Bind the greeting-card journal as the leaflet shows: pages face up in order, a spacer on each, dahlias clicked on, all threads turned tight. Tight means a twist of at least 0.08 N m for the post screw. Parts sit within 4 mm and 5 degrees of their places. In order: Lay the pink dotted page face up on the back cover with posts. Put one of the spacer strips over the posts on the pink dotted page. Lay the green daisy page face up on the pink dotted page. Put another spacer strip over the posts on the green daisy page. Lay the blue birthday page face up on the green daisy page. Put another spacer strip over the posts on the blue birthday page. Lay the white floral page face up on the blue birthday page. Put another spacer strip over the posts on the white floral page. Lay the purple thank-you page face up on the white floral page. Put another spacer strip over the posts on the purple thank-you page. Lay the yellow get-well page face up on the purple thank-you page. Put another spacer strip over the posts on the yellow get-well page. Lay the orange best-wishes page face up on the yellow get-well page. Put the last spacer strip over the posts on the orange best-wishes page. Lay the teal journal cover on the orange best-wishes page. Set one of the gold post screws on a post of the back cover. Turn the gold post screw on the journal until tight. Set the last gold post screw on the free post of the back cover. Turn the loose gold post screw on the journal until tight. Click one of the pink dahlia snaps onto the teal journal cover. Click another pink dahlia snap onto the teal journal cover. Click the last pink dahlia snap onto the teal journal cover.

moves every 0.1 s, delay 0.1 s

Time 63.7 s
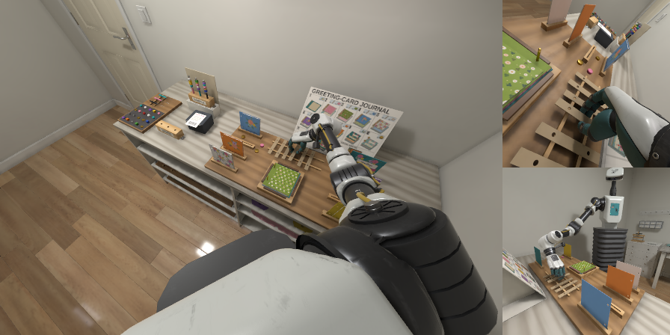C555 R560665395500600500414501550013t515534624i523562625m506561625r490540562l479539556e573601307 E475555

R466469469495499495500
R458473460496499495500i499493498r500501497l500501498
R453476455496499495500
R452478452497499496500
R452481452499500497500r500501499l500501498
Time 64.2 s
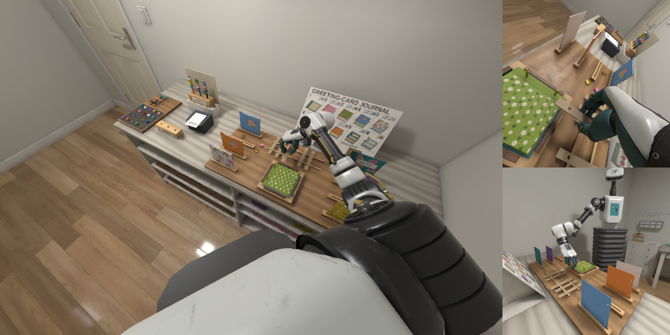C555 R545652380508600494413510549013t515533624i524562625m506561625r490540558l478540553e579606296 E475555

R457487454500501498500
R464498461501502499500
R475510472r499501499
R487519485
R495521494
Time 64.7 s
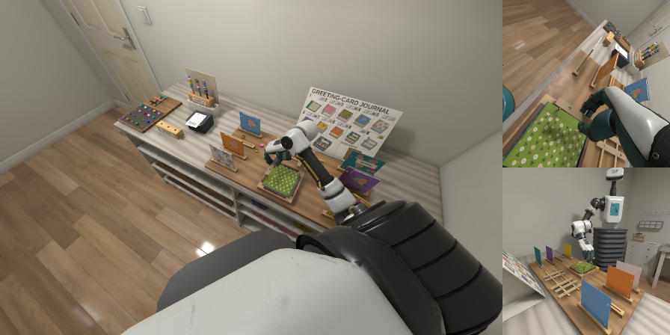C555 R526648361511599494414512550013t515533624i524562625m506561625r490542557l478541551e573616284 E475555

R499513499
hold
R499499500
hold
hold
R499500499501498500500
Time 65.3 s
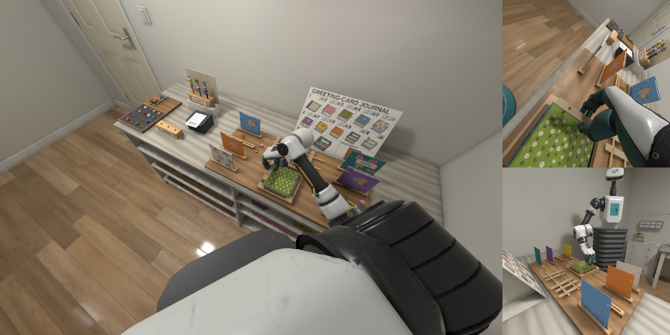C555 R525654360511599494414512550013t515533624i524562625m506561625r490542556l478541551e570619281 E475555

R499502499501496500500
R499504499
R499503500
R499503500
R499503500
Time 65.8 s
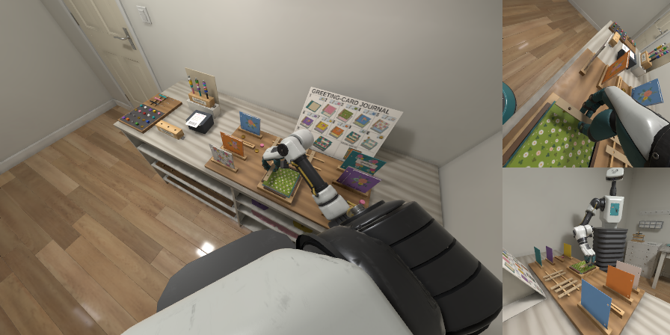C555 R525656360511599495413512547013t515533624i524562625m506561625r490542556l478541551e570619281 E475555

R499503499
hold
hold
hold
R499499500t500514495i499492497m500492496r500501499
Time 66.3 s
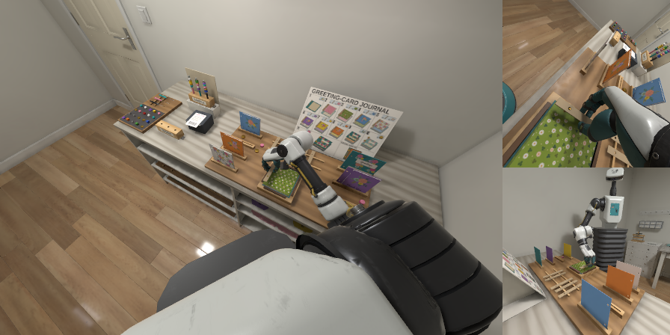C555 R525657360511599495413512547013t515533624i524562625m506561625r490542556l478541551e570619280 E475555

R498500500
R498502500
R499503500
hold
hold
